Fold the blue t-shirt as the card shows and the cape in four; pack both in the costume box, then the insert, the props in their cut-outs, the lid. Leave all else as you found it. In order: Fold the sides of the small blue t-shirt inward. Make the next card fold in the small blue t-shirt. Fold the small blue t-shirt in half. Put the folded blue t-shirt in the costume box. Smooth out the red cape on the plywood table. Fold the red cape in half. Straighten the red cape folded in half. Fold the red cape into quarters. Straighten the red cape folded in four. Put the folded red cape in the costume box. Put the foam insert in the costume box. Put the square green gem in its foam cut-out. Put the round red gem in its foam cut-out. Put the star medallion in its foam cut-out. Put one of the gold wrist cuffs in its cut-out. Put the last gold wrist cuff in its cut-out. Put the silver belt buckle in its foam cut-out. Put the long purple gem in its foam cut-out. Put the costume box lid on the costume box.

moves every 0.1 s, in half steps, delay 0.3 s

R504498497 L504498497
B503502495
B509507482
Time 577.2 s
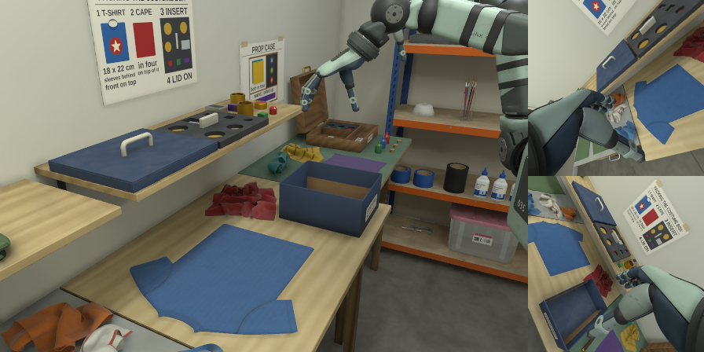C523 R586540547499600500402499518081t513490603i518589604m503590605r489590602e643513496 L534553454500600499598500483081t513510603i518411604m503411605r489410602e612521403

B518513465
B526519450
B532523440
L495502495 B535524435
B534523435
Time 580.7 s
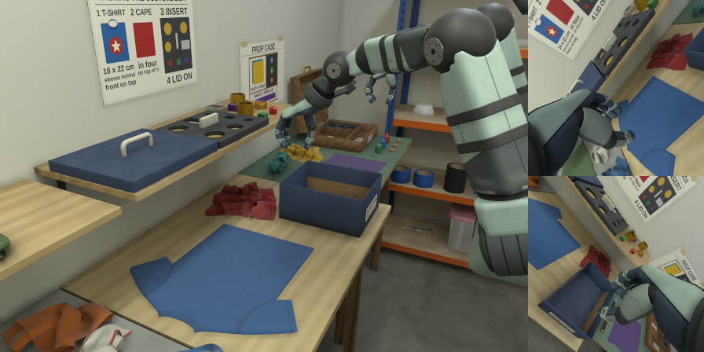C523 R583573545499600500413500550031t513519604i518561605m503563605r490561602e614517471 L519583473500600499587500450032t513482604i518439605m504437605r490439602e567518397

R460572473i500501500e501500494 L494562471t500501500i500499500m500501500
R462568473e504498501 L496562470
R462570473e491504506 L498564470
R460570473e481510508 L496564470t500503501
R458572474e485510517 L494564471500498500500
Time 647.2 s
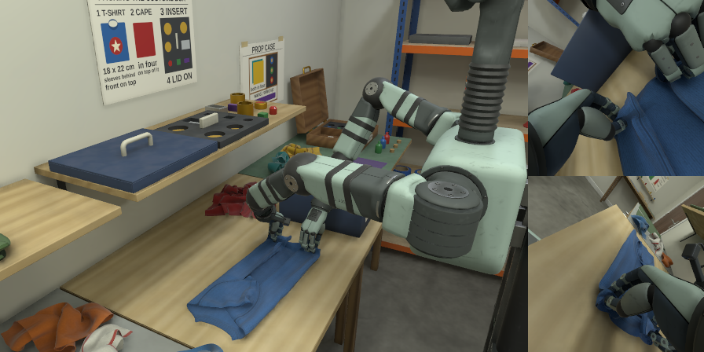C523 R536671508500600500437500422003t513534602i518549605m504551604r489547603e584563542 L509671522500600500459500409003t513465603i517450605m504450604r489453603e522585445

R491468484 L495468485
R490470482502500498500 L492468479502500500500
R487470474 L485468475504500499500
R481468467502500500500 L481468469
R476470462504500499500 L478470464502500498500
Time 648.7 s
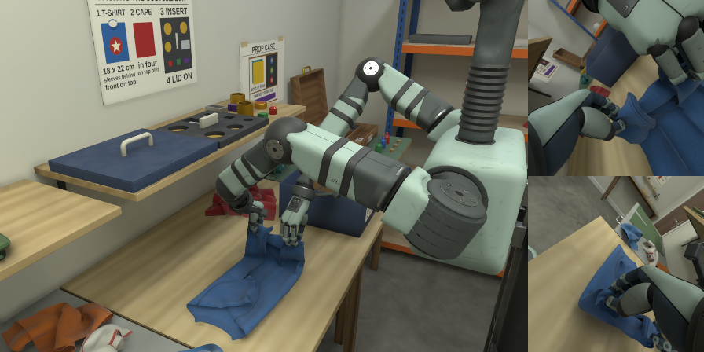C523 R520652485505600505437508422003t513534602i518549605m504551604r489547603e573548524 L493652499503600506460507409003t513465603i517450605m504450604r489453603e512564431

R472496451502500498500e473512467 L470496455
R472498455504500497500e472512463 L470498455504500499500
R472498455 L473498457504500499500
R472502455502500500500 L475502456m500503499
R475508456504500497500r500499499 L475506456502500500500
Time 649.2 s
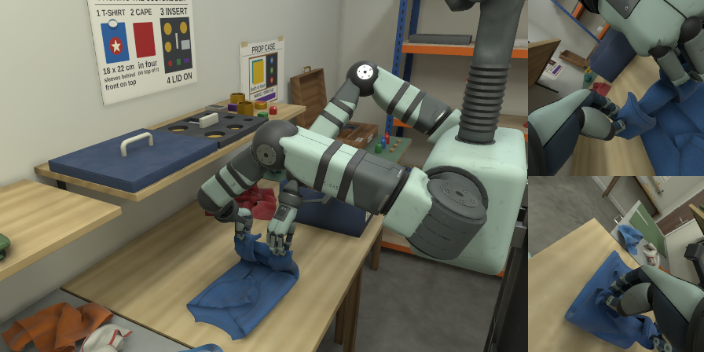C523 R511651471508599509438512423003t513535603i518549605m504550604r489547603e564550512 L484650486505599510460511409003t513465603i517450605m504450604r489453603e506563420

R473510458 L475510458504500499500
R473512458502500500500 L474512460504500497500
R475516458504500497500 L476514460
R475518458 L476518460502500500500
R476518460502500500500e479538467 L476518462504500499500
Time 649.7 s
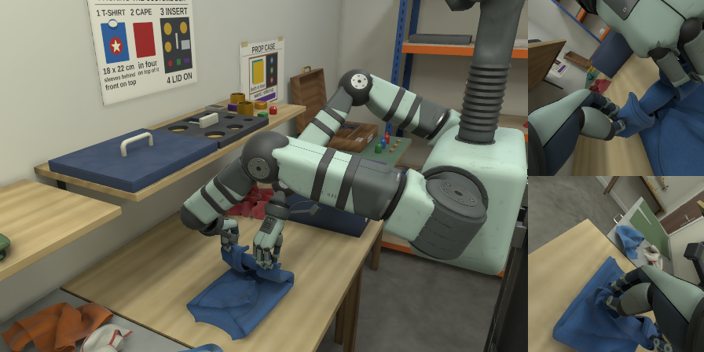C523 R503653460509599511438514423003t513535603i518549605m504550604r489546602e558553503 L477652475506599513460514409003t513465603i517450605m504450604r489453603e502566414

R476518464502500500500e479542467 L478520462504500499500
R479520466502500500500e482544471 L481520465504500499500
R481520465502500500500e484546473 L483520469
R483522469502500500500e487546474 L484520471502500500500
R485522475502500500500e489546478 L485520475
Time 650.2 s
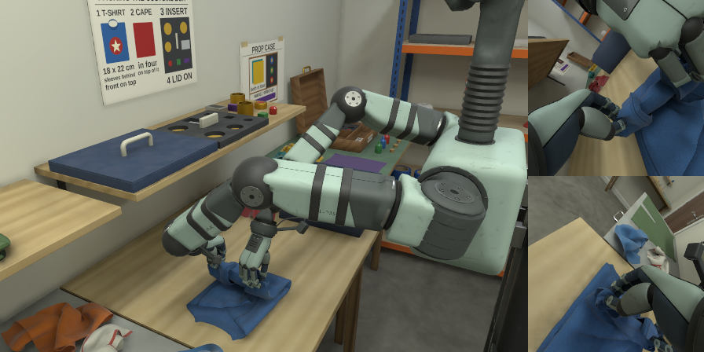C523 R495659448512598514438518423003t513535603i518549605m504550604r489546602e552564491 L469658464507598516460518410003t513465603i517450605m504450604r489453603e498576404

R487522478e491542475 L487522478502500500500
R490520480502500500500e493542475 L490520482
R490516482e494544483 L495518485
R493514487e496548491 L495514487502500500500
R494512489e498554492 L498512488
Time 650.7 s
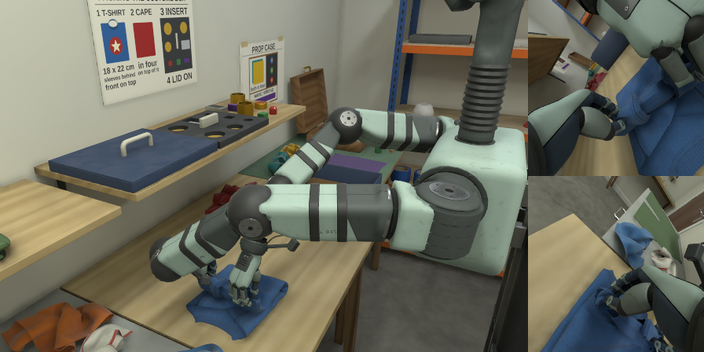C523 R490665441513598516439520424003t513535603i518549605m504550604r489546602e549575485 L464664457508598518460519410003t513465603i517450605m504450604r489453603e497587399

R496510493e498554492 L498510490
R501506496e500544492 L501506494
R502504500e500532492
R504502501502500500500e500522490 L506500499
hold
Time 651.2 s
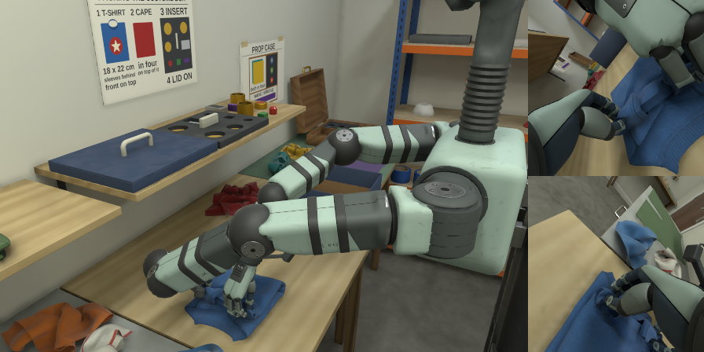C523 R488668438513598516439521424003t513535603i518549605m504550604r489546602e549587484 L462668454508598519460521411003t513465603i517450605m504450604r489453603e497593397

hold
hold
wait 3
L507496505
L509496504
hold
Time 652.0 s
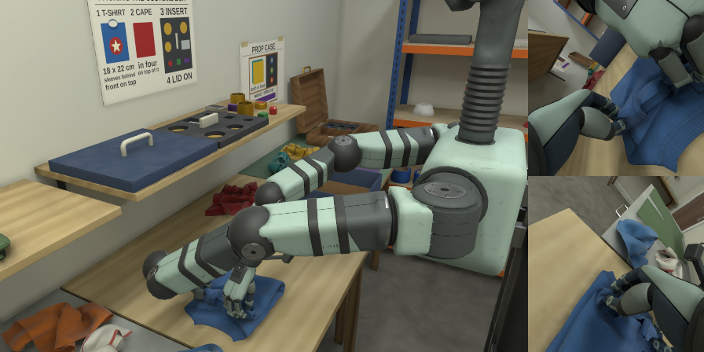C523 R488669438513598517439522424003t513535603i518549605m504550604r489546602e549589483 L462668454508598519460520411003t513465603i517450605m504450604r489453603e497593397

hold
L504498501
hold
R506498501498502500500 L506498501
R509500502 L508500500498500500500
R513502502496500503500 L509500502
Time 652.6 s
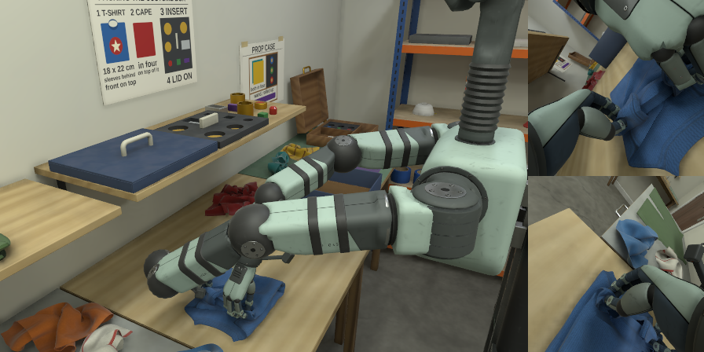C523 R488669438513598517439521424003t513535603i518549605m504550604r489546602e549589483 L462668455508598519460520411003t513465603i517450605m504450604r489453603e497593397

R513500502495500503500 L511502502496500503500
R511500502 L511502502
R510500500498500502500 L509500502
R508500498498500502500 L506498501498500500500
hold
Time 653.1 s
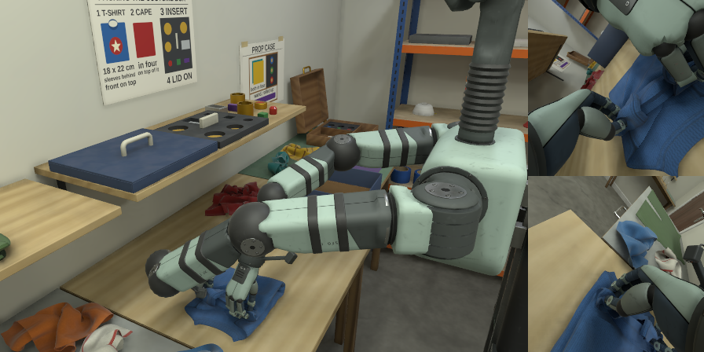C523 R490669438512598514438518424003t513535603i518549605m504550604r489546602e549590488 L463669455507598517460518410003t513465603i517450605m504450604r489453603e497591399

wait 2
Rt501510496m500498499 Lt501491496
Rt500501499i500499499m500502500r500505501 Lt500499499i500502499m500498500r500496500
Rt499489501i500507500m500508501r500511501 Lt500511502i500493501m500493501r500490500
Rt499484502i500511501m500510501r500514500 Lt500516502i500489501m500490501r500487500
Rt500484502i500511501m500508501 Lt500517502i500489501
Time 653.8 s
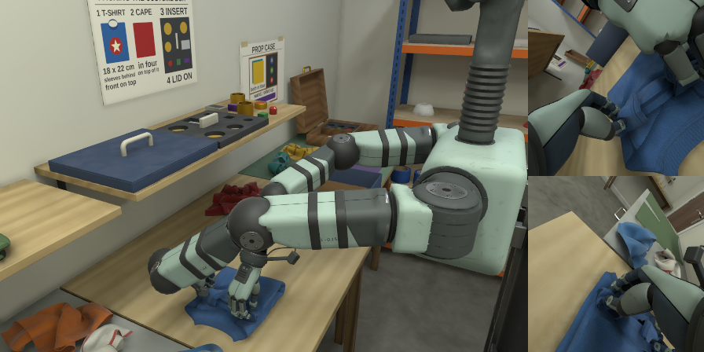C523 R490670438511599513438517424003t513535603i518549605m504550604r489546602e549590489 L464669455507598516460517410003t513465603i517450605m504450604r489453603e497590399

Rt500491501i500506501 Lt500510500i500494500
Ri500502500 Lt500504500i500498500
hold
hold
Lt500499500
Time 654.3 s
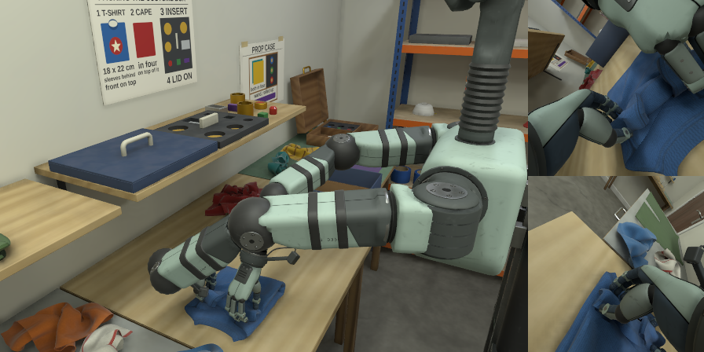C523 R491670438511599513438517424030t513518605i518561605m504561605r489561602e549590489 L464669455507598516460517410030t513482604i517439605m504440605r489439603e497590399

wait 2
R505498503498500500500 L506498501498500502500
R506496507496500503500 L509496504496500503500
R504494511493500506500 L514494507493500504500
R505492515489500508500 L516494509489500504500
R507492517488500511500 L516494509485500507500
R507492517486500513500 L516494509481500508500
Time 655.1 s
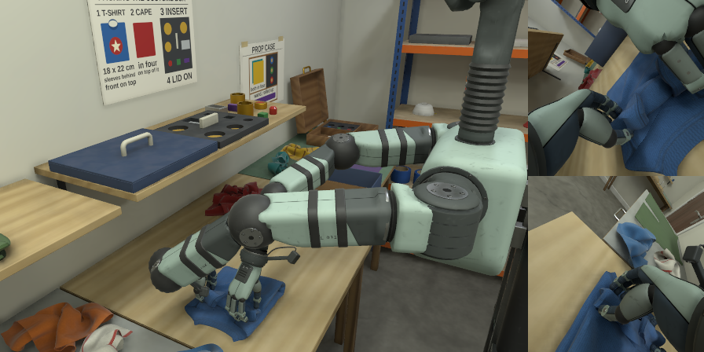C523 R491669439510599511438515423031t513518605i518561605m504561605r489561602e550590493 L464669455506599514460515410030t513482604i517439606m504439605r489439603e497586401

R507494515484500513500 L516494507481500508500
R507496513484500513500 L513496505482500510500
R506500509484500513500 L511498504482500510500
R504502507484500513500 L509500504483500507500
R505504505486500511500 L507502503483500507500
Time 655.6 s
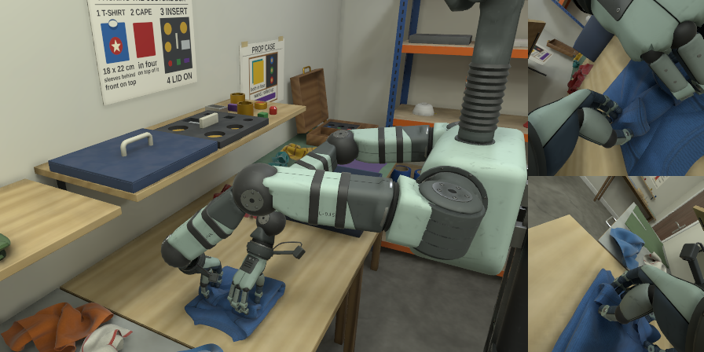C523 R491668442499600499437499422031t513518605i518561605m504561605r489561602e554593507 L467668457499600499459499409030t513482604i517439606m504439605r489439603e500575411

R505506505486500511500 L505504503483500507500
R505506505486500511500 L505504503483500507500
R503504504486500511500 L506504501485500507500
R499502496491500508500 L501500496491500504500
R495498487 L495498487
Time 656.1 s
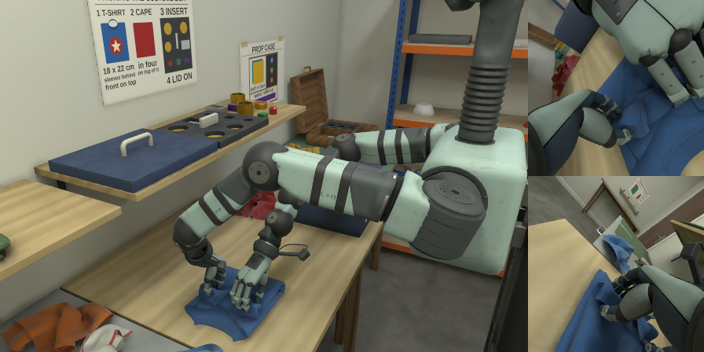C523 R492669444488598485438481424031t513518605i518561605m504561605r489561602e559600515 L468669457492598483460481410030t513482604i517439606m504439605r489439603e504571420

R487496476 L487498474498500500500
R481496467e487510466 L481498467
R480496463 L481496465
R482498463 L483498465
R483498465 L481498465m499500500
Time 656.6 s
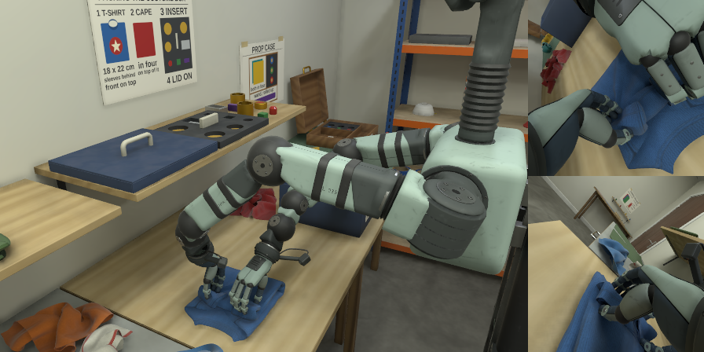C523 R489669440484597480439474425031t513517605i518561605m504561605r489561602e558602512 L466669454489597476461474412030t513482604i517439606m504439605r489439603e503571419

R481500465 L480498463
R478500464 L478500464
R480500463 L478500464
R483500469 L483500469m501500500
R489498478 L489500476
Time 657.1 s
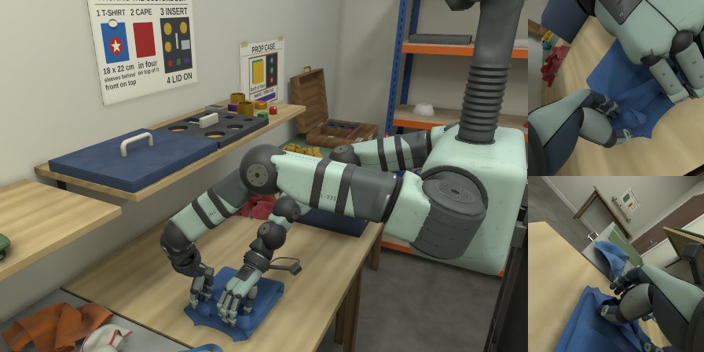C523 R484669431484597480439475425031t513517605i518561605m504561605r489561602e554603503 L460669445490597476461474412030t513482604i517439606m503439605r489439603e501572414

R496496489 L495496485504496499500
R502494498502502498500 L499492494508492498500
R506486501504500497500 L502484498510488498500
R509478504505500497500 L503478495512488498500
R514472507505500497500 L505472495511488496500
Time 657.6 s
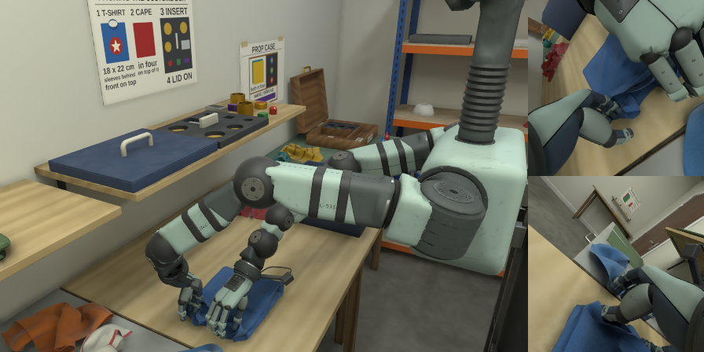C523 R479670424484597480439475425031t513518605i518561605m504561605r489561602e552603493 L455670437490597478462476411030t513482604i517439606m504439605r489439603e499575408

R516468511505500497500 L507468496511488496500
R517468515503500495500 L508466498509490496500
R517470515504500497500e502486520 L508470498507492496500
R515478511 L506480499506494499500
R512488508502500498500 L504486497504496499500
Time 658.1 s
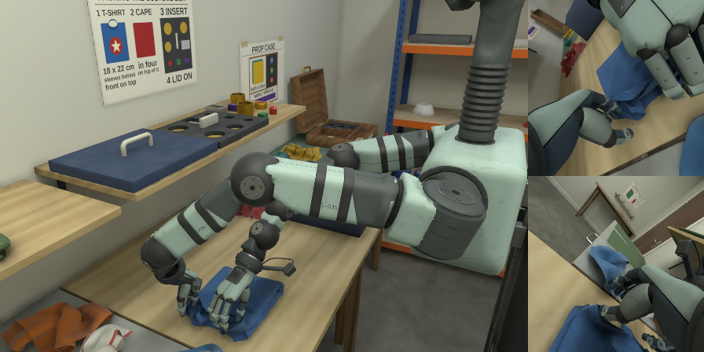C523 R482663425487598485438480424031t513518605i518561605m504561605r489561602e551596497 L456663436496599488472487405030t513482604i517439606m504439605r489439603e498569401

R507494505 L504492499502498500500
hold
L502498502
hold
hold
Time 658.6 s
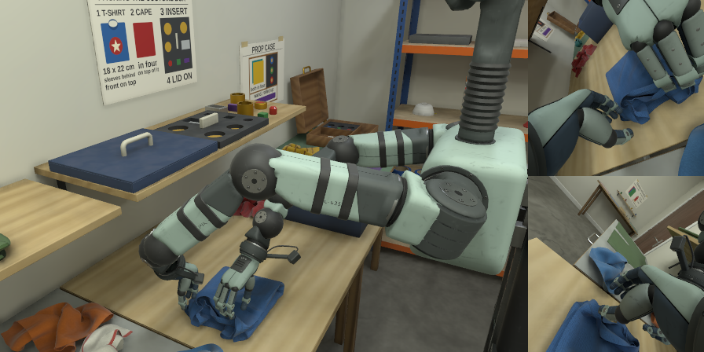C523 R484660428489599487438483424031t513517605i518561605m504561605r489561602e552595499 L456659436498600492476491403030t513482604i517439606m504439605r489439603e498566399

L504498499
hold
hold
R504498507i500501500m500501500
R503498516502498500500t500496500i500504500m500504500r500504500
R502496528504496497500t500493500i500507500m500508500r500508500
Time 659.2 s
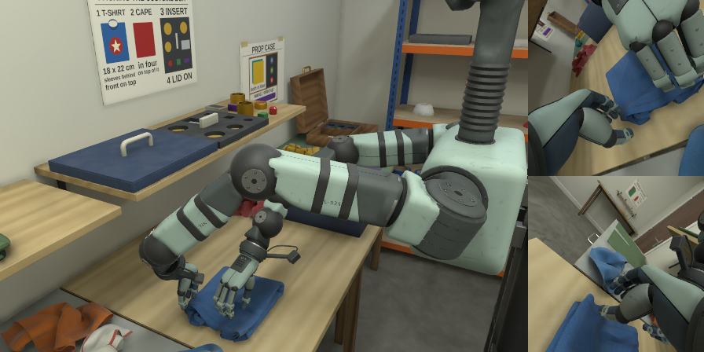C523 R484659428489599487438483424031t513517605i518561605m504561605r489561602e552595499 L456659436498600492476491403030t513482604i517439606m504439605r489439603e498567399

R502496540505496497500t500493500
R504498552505496497500i500504500
R506500562507494494500
R507498564509494494500
R508498562509494494500
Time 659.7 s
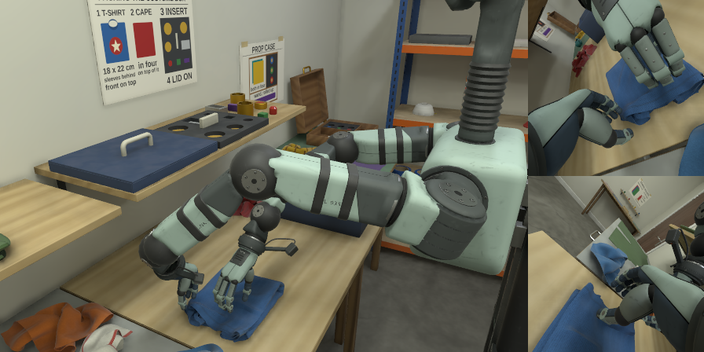C523 R484659435491599489439486422044t512511605i518567605m504568605r489568602e552593502 L456659436498600492476491403030t513482604i517439606m504439605r489439603e498567399

R510498561509492494500
R510498561507494494500
R512500561507494494500e510496520
R516504558505494497500
R516510558502496500500
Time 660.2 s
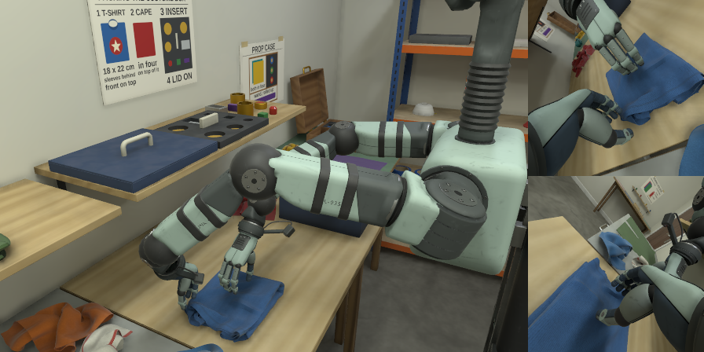C523 R486659454498600497444496417046t512510605i518568605m504569605r489569602e554587510 L456659436498600492476491403030t513482604i517439606m504439605r489439603e498567399

R517518556500496500500
R518522547500496500500
R516520538
R511514526500498500500
R507510517
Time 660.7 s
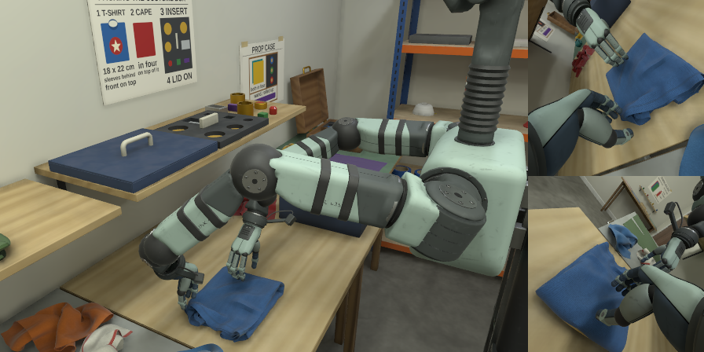C523 R490663469499600499448499415046t512510605i518568605m504569605r489569602e558587519 L456659436498600492476491403030t513482604i517439606m504439605r489439603e499567399

R506504507
hold
hold
R502502500
R502508500
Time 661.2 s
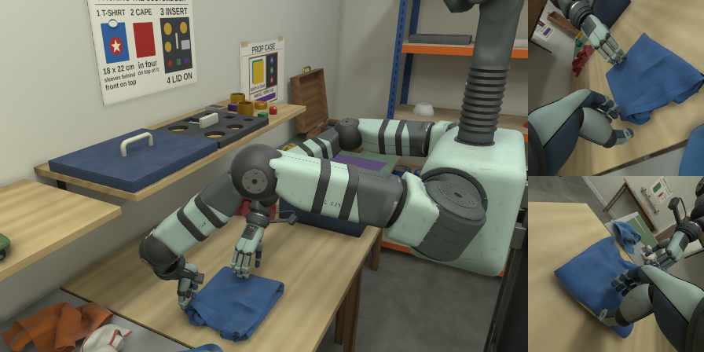C523 R491666473500600499449499414046t512510605i518568605m504569605r489569602e560588521 L456659436498600492476491403030t513482604i517439606m504439605r489439603e499567399

R504514499502498500500
R504516499
R504516497
R504518499500498500500
R504514501
R504510499
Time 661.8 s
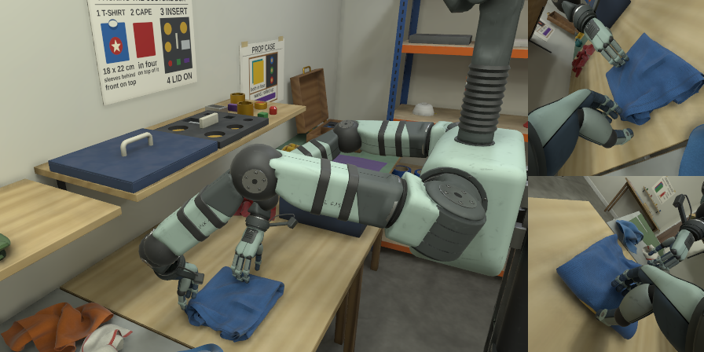C523 R491668473500600500449500414046t512510605i518568605m504569605r489569602e559590519 L456659436498600492476491403030t513482604i517439606m504439605r489439603e499567399

hold
hold
hold
hold
R502500502
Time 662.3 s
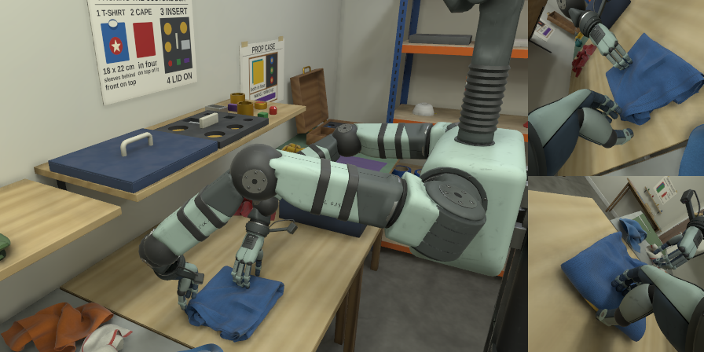C523 R491672472500600500450500413046t512510605i518568605m504569605r489569602e559592518 L456659436498600492476491403030t513482604i517439606m504439605r489439603e499567399

R502502502
R504504499
R504506499
R504506501
R504506501
R504506501
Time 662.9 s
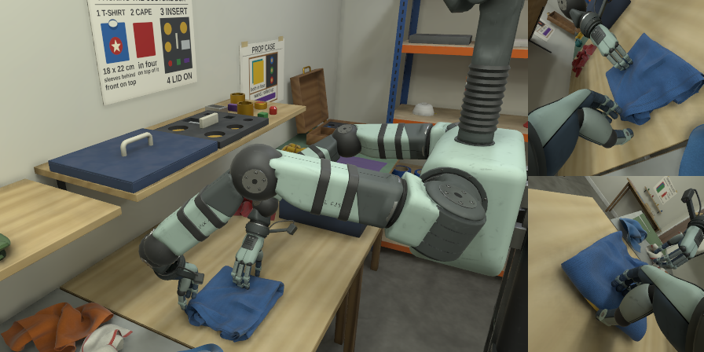C523 R491673472500600500450500413046t512510605i518568605m504569605r489569602e558592518 L456659436498600492476491403030t513482604i517439606m504439605r489439603e499567399

hold
R504504501
hold
R504504501
R504506501r501500500
Ri499501500
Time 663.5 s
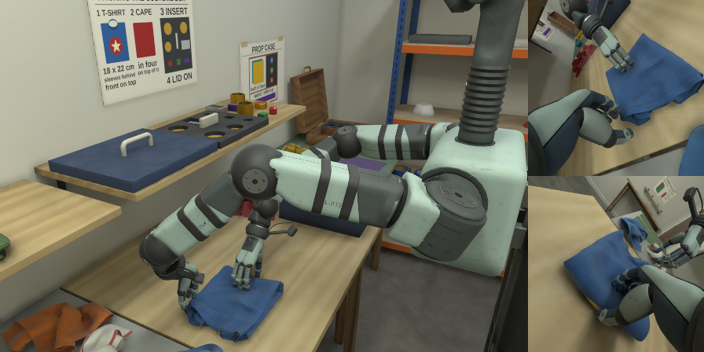C523 R491674472500600500450500413046t512510605i518568605m504569605r489569602e558593518 L456659436498600492476491403030t513482604i517439606m504439605r489439603e499567399

Rm499500500
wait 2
Rt500503500i500498500m500497500r499497500
Rt501508499i500496500m501498500r499494500
R502506502t501516498i500491500m501496500
Rt501522495i500487498m500494499r500495500
Rt501519496i500487498m500493499r500494500
Rt501510497m500494499r500493500
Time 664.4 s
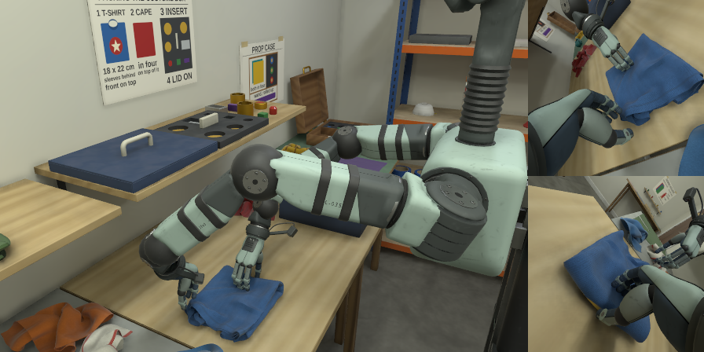C523 R491674472499600500450499413039t513515604i517566605m503567605r489566602e558594517 L456659436498600492476491403030t513482604i517439606m504439605r489439603e499567399

Rt500504499i500493499m500495500r500493500
Rt500498502i500496500m500496501r500494500
Rt500499501m500497501
R505506503t500499501i500497500r500496500
Rt500506499i500494499m500496500r500496500
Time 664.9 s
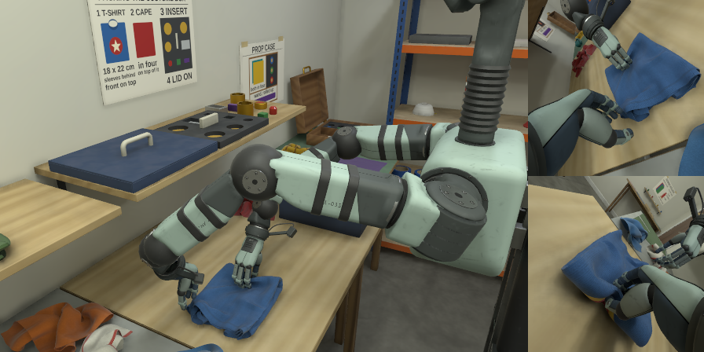C523 R491674472499600500450499413010t514533600i517554604m503558603r489557602e558594517 L456659436498600492476491403030t513482604i517439606m504439605r489439603e499567399

Rt500505499
Rt501510497i500492498m500495499r500496500
Rt501510496i500492498m500495499
Rt501510496i500492498r500497500
R507506505t501510496i499492498m500496500r500497500
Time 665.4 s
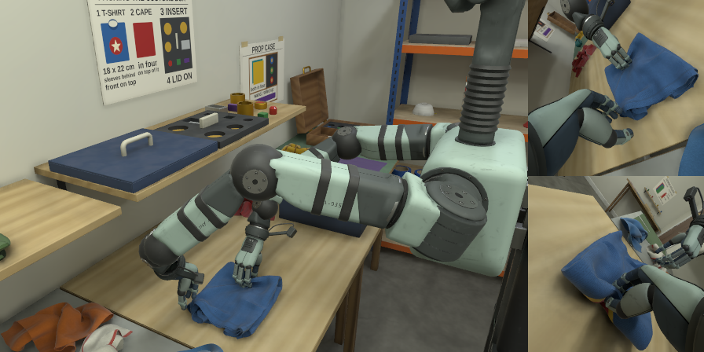C523 R491674472499600500450499413005t514534602i517551604m503554604r489552602e558594517 L456659436498600492476491403030t513482604i517439606m504439605r489439603e499567399

Rt501511495i499491497r500497500
Rm500496499r500497499
Rt501512495i500491497r500497499
Rm500496499
Ri500490497
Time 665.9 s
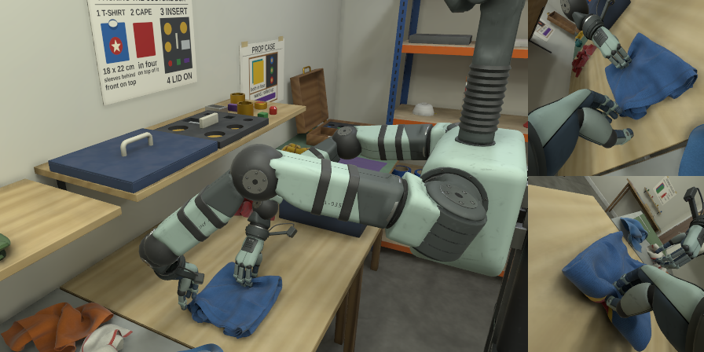C523 R491674472499600500450499413001t514535602i517549604m503550604r489548602e558594517 L456659436498600492476491403030t513482604i517439606m504439605r489439603e499567399

Rt501513495r500498500
Rm501496499
Rt501514494i500490496r501498500
Rm501495498r501498500
Ri499489496
hold
R507502503r500498499
R505498503
R505492503
R504482501
R504472501
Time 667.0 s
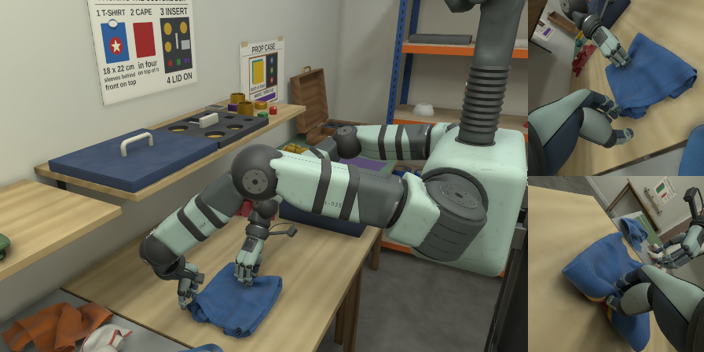C523 R491674472500600500450500413001t514535602i517548605m504549604r490546602e558593517 L456659436498600492476491403030t513482604i517439606m504439605r489439603e499567399

R502462500t501515494
R504458497
R504454499
R504450499502500498500m500495498r500498500
R506448499502502498500i500488495
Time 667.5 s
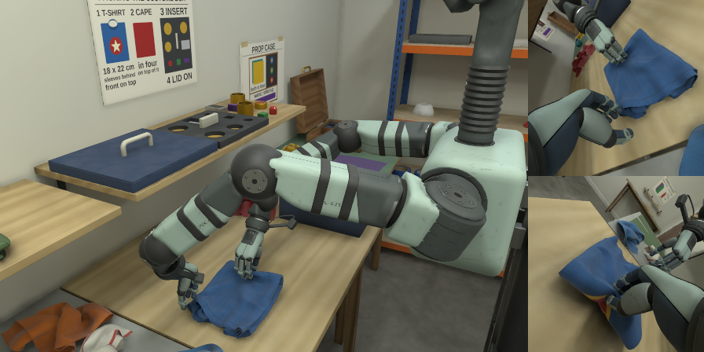C523 R491668472500600500450500413001t514535602i517549605m504549604r490545602e559589519 L456659436498600492476491403030t513482604i517439606m504439605r489439603e499567399

R507448496500502500500t501515493
R510450500500502500500
R512450500500502500500
R514448499500504500500
R518448496e511480514
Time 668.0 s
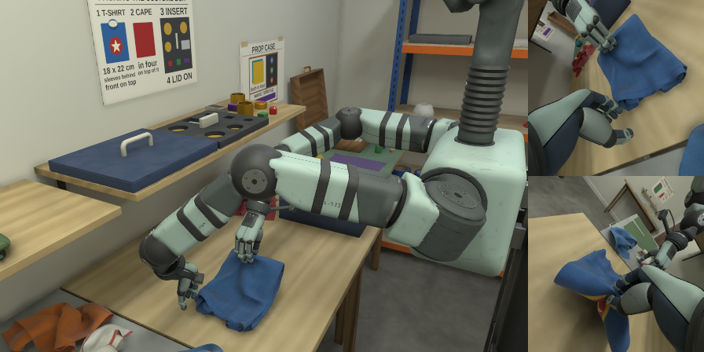C523 R492653471501600501449501414001t514535603i517549605m504549604r490544602e560579522 L456659436498600492476491403030t513482604i517439606m504439605r489439603e499567399

R518450496500502500500
R518452496500504500500
R518452498
R520452500500504500500
R522454500500506500500
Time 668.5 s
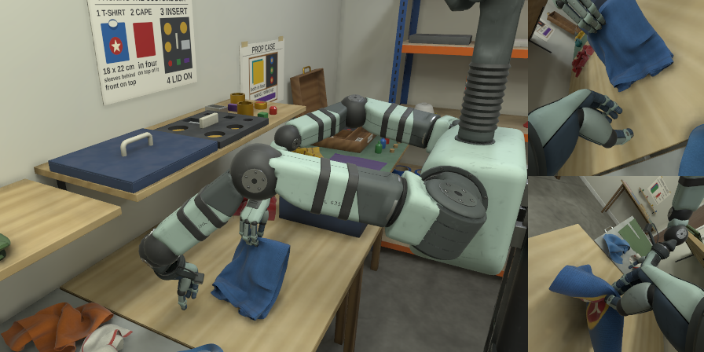C523 R495641471501600501447501415001t514535603i517549605m504549604r490544602e563573525 L456659436498600492476491403030t513482604i517439606m504439605r489439603e498567399

R523454502500510500500
R524456505500512500500
R526454509500512500500
R529456511500510500500
R529460511500510500500
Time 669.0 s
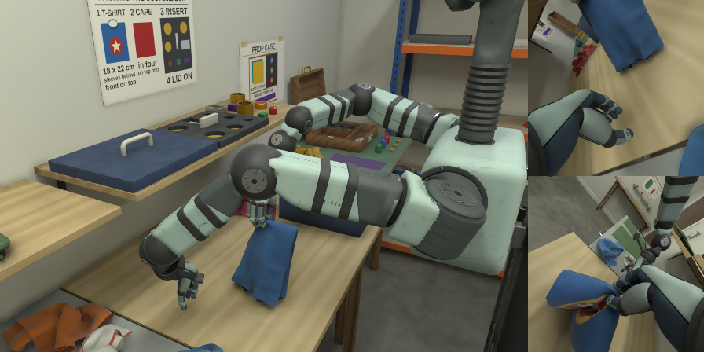C523 R501627471500600501440501420001t514535603i517549605m504549604r490544602e569564529 L456659436498600492476491403030t513482604i517439606m504439605r489439603e498567399

R526466509500510498500e519490514
R524470509500508498500
R520476508500506500500
R516480507500506500500
R513484505500504500500
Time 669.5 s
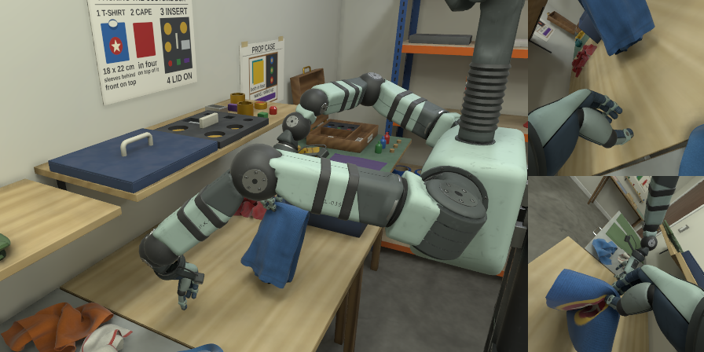C523 R507617473501600501433501426001t514535603i517549605m504549604r490544602e575559534 L456659436498600492476491403030t513482604i517439606m504439605r489439603e498567399

R511490504
hold
R504498501
hold
hold
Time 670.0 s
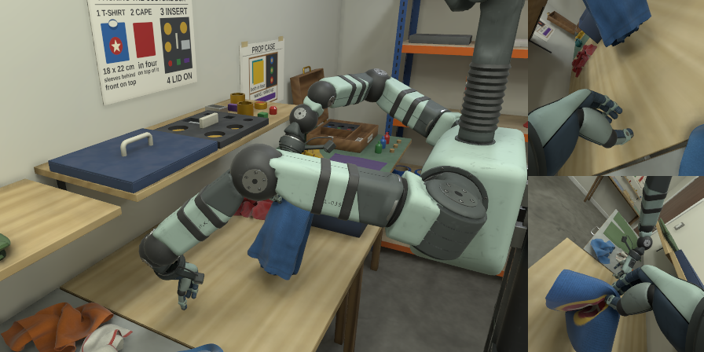C523 R510614474501600501431501428001t514535603i517549605m504549604r490544602e578557535 L456659436498600492476491403030t513482604i517439606m504439605r489439603e498567399

hold
hold
hold
hold
hold
